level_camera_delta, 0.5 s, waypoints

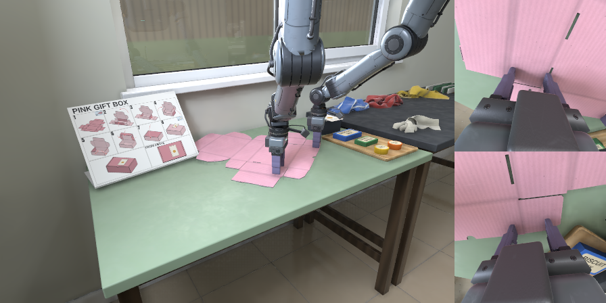R 375 429 1128, 0 100 0, 38 0 92, 60. L 164 429 898, 0 100 0, 38 0 93, 60. Base. Camera 446, -2 37 93, 100 6 0

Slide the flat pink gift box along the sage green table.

R500471500500500500500 L500470499500500500500 B500500500
